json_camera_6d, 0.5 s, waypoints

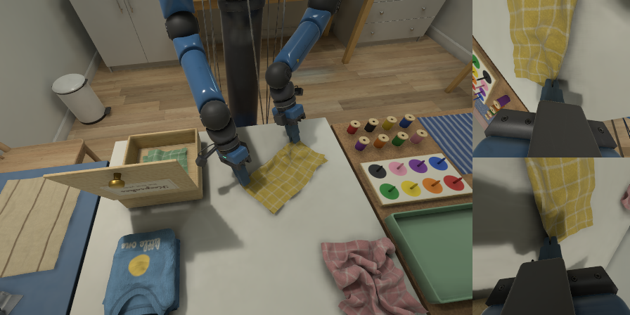R 24 70 667, 35 79 50, 57 25 -78, 2. L 202 -66 756, 35 79 50, -57 -24 79, 2. Base. Camera 609, -4 -58 -81
{"right": {"position": [0.024, 0.070, 0.667], "rotation": [0.745, -0.559, 0.364, 0.569, 0.249, -0.783], "gripper": 0.002}, "left": {"position": [0.202, -0.066, 0.756], "rotation": [-0.744, 0.562, -0.361, -0.566, -0.244, 0.787], "gripper": 0.002}, "base": [0.000, 0.000, 0.000]}

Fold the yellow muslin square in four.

{"right": {"position": [0.020, 0.068, 0.673], "rotation": [0.745, -0.558, 0.365, 0.570, 0.249, -0.783], "gripper": 0.016}, "left": {"position": [0.198, -0.067, 0.762], "rotation": [-0.744, 0.561, -0.362, -0.568, -0.248, 0.784], "gripper": 0.016}, "base": [0.000, 0.000, 0.000]}
